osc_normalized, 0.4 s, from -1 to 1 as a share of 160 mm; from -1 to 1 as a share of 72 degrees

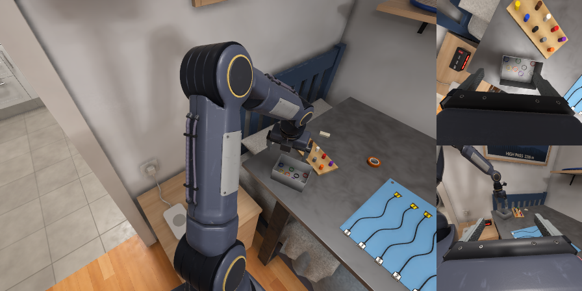R 418 -94 260, 24 97 -7, 96 -23 14, 110. L 479 417 114, 21 11 -97, 56 -83 3, 110. Camera 41 71 697, 31 61 -73, 88 -47 -2

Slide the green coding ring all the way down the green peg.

[0.000, 0.000, 0.000, 0.000, 0.000, 0.000, -1.00, 0.137, -0.074, -0.005, 0.011, -0.021, -0.062, -1.00]
